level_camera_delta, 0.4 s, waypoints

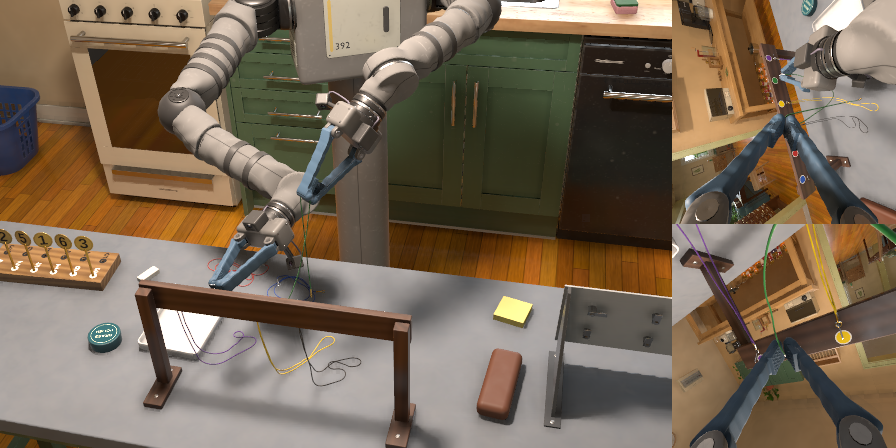R -252 942 1097, -52 18 -83, 79 -25 -55, 1. L -91 810 1175, -60 59 -54, 50 80 32, 0. Camera 1965, -3 60 80, 100 5 0

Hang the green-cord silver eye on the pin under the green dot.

R506500494500500500499 L500500500
